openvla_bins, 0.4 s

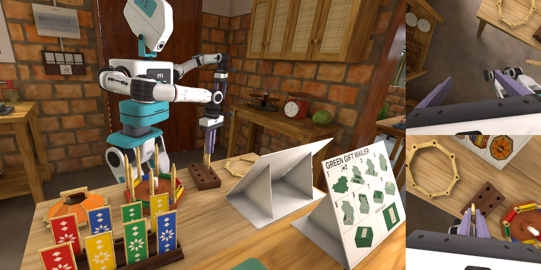R 31 75 957, -6 94 35, -60 24 -76, 13. L 111 -245 1358, -6 94 35, -44 29 -85, 128. Base. Camera 538, 6 -94 -35

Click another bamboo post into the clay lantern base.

129 97 116 128 128 128 1 128 128 128 128 128 128 255 128 128 128
